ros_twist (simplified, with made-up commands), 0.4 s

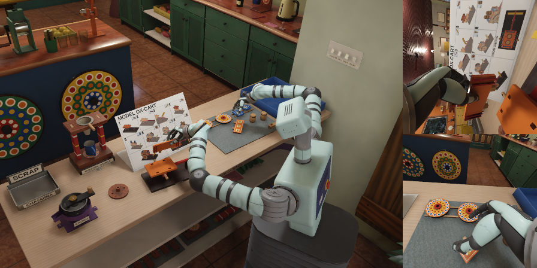R 560 -513 947, 27 50 -82, 66 -72 -23, 41, tips 13 3 104, 13 75 106, 5 37 62. L 686 -9 1004, 45 42 -79, -82 54 -18, 3, tips 13 -32 105, 18 -47 106, 3 -49 105. Base. Camera -68 1143 2088, 36 -71 -60, -88 -48 4

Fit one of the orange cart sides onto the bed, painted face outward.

right_twist: {linear: {x: -0.002, y: -0.052, z: -0.011}, angular: {x: -0.01, y: -0.05, z: -0.05}}
right_gripper: {position: 0.041}
right_thumb: {thumb_x: 0.000, thumb_y: 0.000, thumb_z: 0.000}
right_index: {index_x: 0.000, index_y: 0.000, index_z: 0.000}
right_middle: {middle_x: 0.000, middle_y: 0.000, middle_z: 0.000}
left_twist: {linear: {x: 0.074, y: 0.067, z: -0.103}, angular: {x: 0.16, y: 0.35, z: 0.04}}
left_gripper: {position: 0.000}
left_thumb: {thumb_x: 0.000, thumb_y: 0.000, thumb_z: 0.000}
left_index: {index_x: 0.000, index_y: 0.000, index_z: 0.000}
left_middle: {middle_x: 0.000, middle_y: 0.000, middle_z: 0.000}
cmd_vel: {linear: {x: 0.000, y: 0.000}, angular: {z: 0.000}}
